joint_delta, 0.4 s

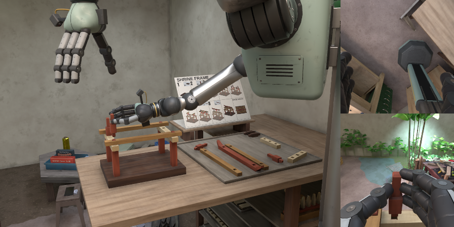R joints 52 46 -89 90 19 3 146, 683 -76 248, 71 69 -14, 70 -70 12, 6, tips 0 -14 145, 23 12 146, 0 10 146, -23 12 147. L joints -15 138 28 121 -67 41 -121, 429 316 485, 0 0 -100, 0 -100 0, 126, tips 0 76 145, 23 -74 147, 0 -74 147, -23 -74 147. Torso joints 926. Base. Camera -62 863 559, 46 -86 -24, -89 -46 -3

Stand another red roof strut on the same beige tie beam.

R491481502476506506495494t500523488i500488495m500489495r500485494 B500500500
